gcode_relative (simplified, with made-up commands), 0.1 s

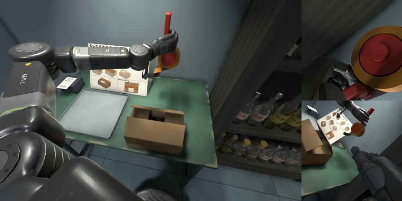R 354 -275 1061, 16 30 -94, 44 83 34, 28, tips 56 104 74, 26 141 100, 4 153 102, -18 144 97, -40 123 85. L 645 298 1141, 89 46 -1, -46 89 0, 16, tips 16 -29 125, 30 -58 124, 4 -60 124, -12 -61 121, -26 -60 109. Base. Head 31 46. Camera 83 39 1403, 56 36 -74, 52 -86 -2

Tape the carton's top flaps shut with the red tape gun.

T1 G91 G1 X-1.6 Y1.2 Z0.8 A0.0 B0.0 C0.0 S28.1
T2 G91 G1 X-1.6 Y1.3 Z0.5 A0.0 B0.0 C0.0 S0.7
T2 M100 (index) -0.1 1.6 -1.8
M100 (base) -24.1 3.5 2.5
